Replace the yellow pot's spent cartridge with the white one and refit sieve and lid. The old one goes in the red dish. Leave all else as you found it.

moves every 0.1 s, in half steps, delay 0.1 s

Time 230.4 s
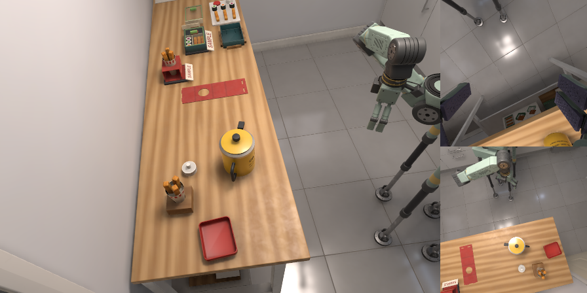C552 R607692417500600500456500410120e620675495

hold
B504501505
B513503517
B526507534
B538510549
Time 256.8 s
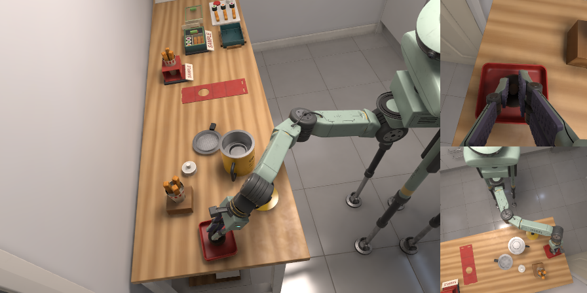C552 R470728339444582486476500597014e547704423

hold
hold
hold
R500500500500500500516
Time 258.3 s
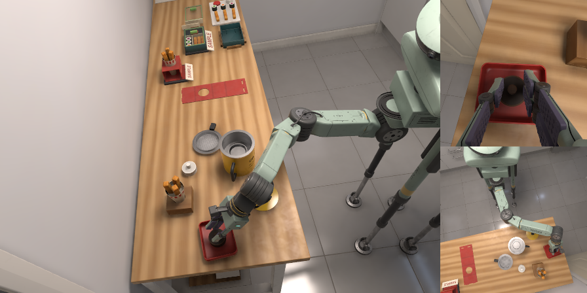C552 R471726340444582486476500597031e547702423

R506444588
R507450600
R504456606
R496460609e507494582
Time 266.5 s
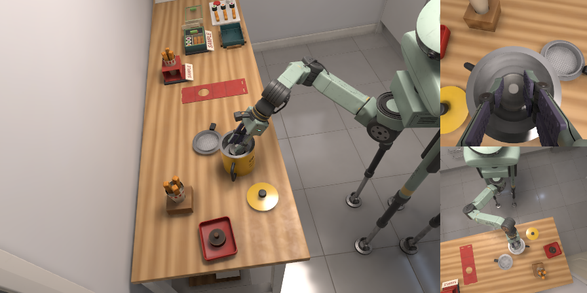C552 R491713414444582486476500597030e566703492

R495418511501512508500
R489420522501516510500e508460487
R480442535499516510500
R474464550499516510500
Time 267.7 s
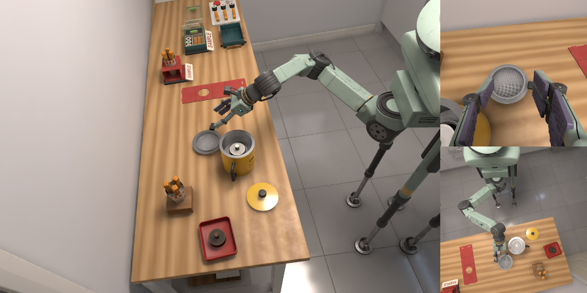C552 R475710446426567511513498599060e575704502

R474570550502520514500e507548519
R486556530501514510500
R494532513501508506500
R499512504
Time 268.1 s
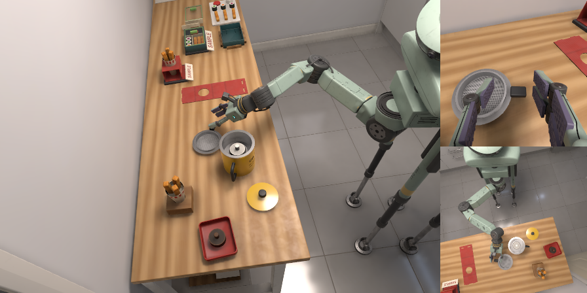C552 R469724457422559522527500596060e577713506

hold
hold
R490506503
R481516507
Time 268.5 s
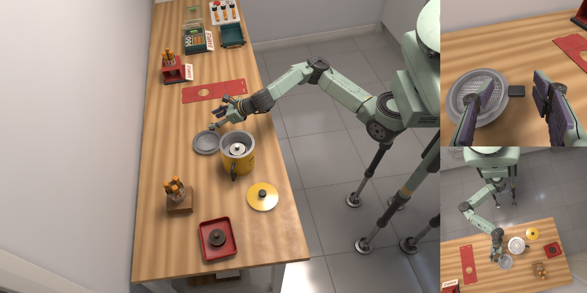C552 R469726458422558523528500596060e577714506

R483530506
R492540503
R498542500
R500538500
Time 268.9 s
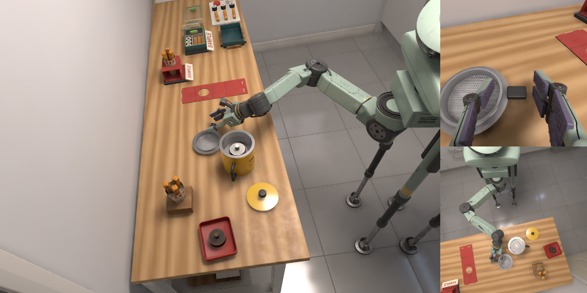C552 R466732459422559523528500596060e576717506

R500524500
hold
hold
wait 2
R500500500500500500460
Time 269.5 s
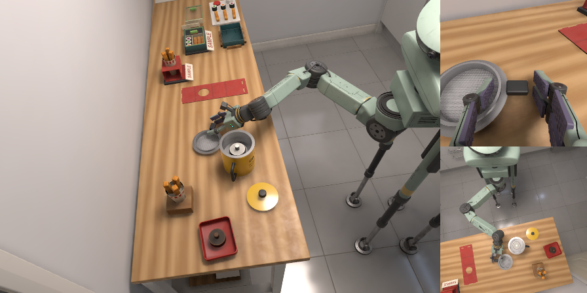C552 R466737459422558523528500596060e576720507

R500500500500500500460
R500500500500500500460
R500500500500500500460
R500500500500500500460
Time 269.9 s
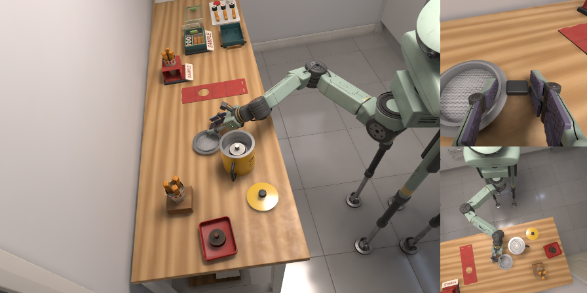C552 R466737459422558523528500596046e576720507

R500500500500500500490
R500500500500500500490
R500500500500500500490
hold
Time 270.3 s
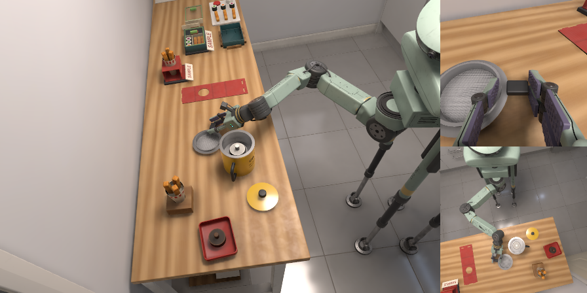C552 R466737459422558523528500596045e576720507

hold
R500472500
R502440498
R503410496
R507396493500498500500
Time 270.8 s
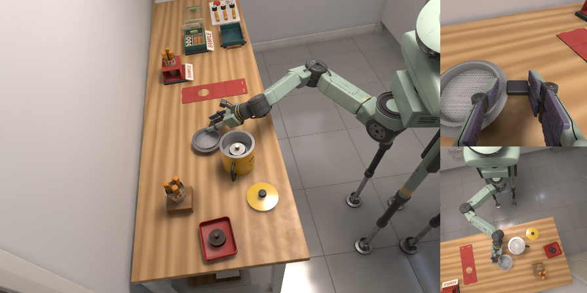C552 R466731458422559523528500596045e576717506

R513390488
R520394481
R529408474500498500500
R536420469
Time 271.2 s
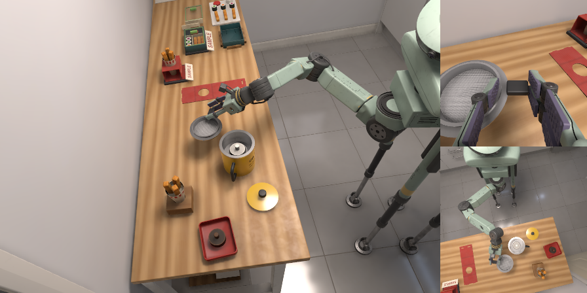C552 R469710456422559522527500596045e576706503

R543442462
R550460453500498502500
R559482446
R567496441
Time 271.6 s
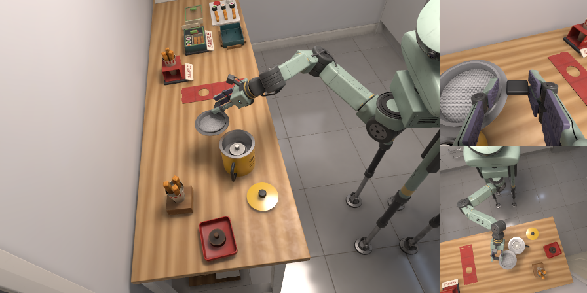C552 R477697448422558521526500597045e576698500

R574508434498498498500
R572514434
R559520446
R540522464
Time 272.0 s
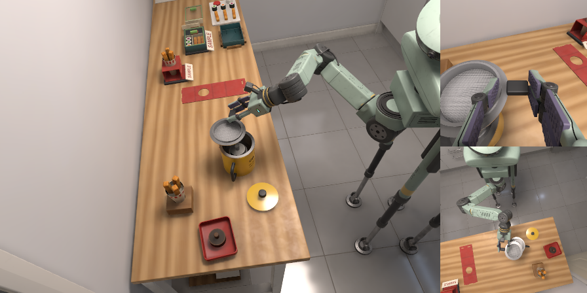C552 R492697435421558520525500597045e577695499

R520516483
R505508495500500500500
R500502500
hold
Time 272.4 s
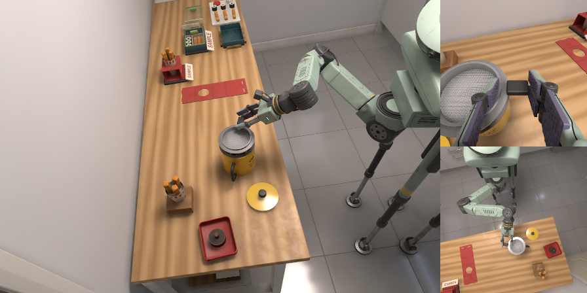C552 R497700431421558520525500597045e576694498

R500502500
R500512500
R500524500
R500528500
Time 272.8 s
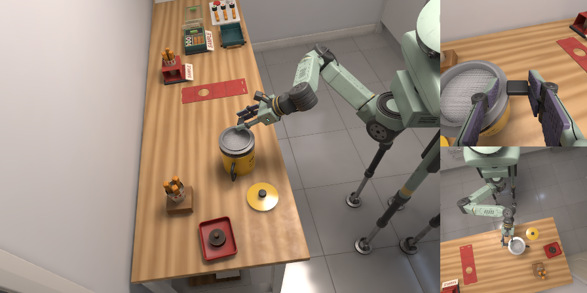C552 R497702431421558520525500597045e576695498

R500524500
R500514500
R500506500
hold
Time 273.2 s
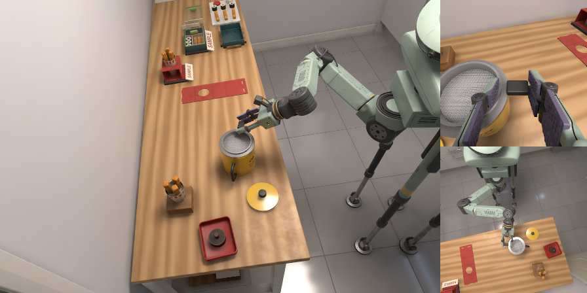C552 R497706431421558520525500597045e576697499

hold
R500500500500498500516
hold
hold
hold
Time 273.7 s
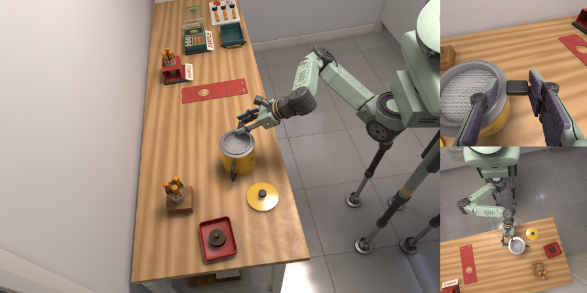C552 R497706431421558520524500597049e576697500

hold
hold
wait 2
R501476496
R503452490500498500500
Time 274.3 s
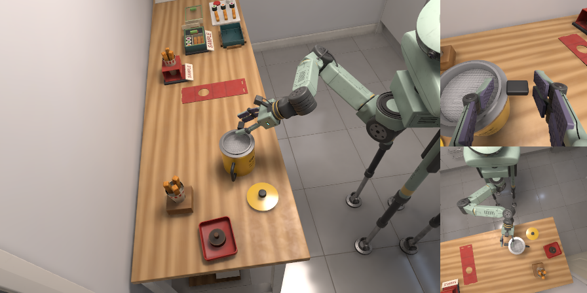C552 R497706431421558519524500597061e576697500

R510444472500494500500
R516454452500488500500
R524472424500484500500
R529488401500480500500
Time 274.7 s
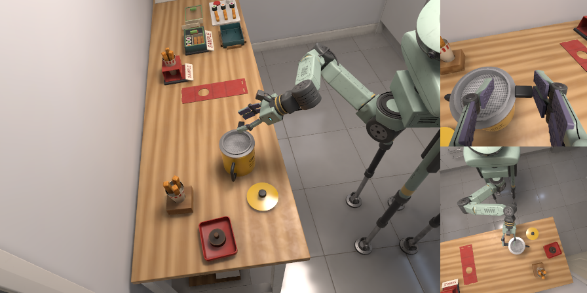C552 R499697425421559516520500598061e575692496

R534502389500478500500
R535512386500478500500
R536526390500480498500e461496447
R536536392500478498500e461504447
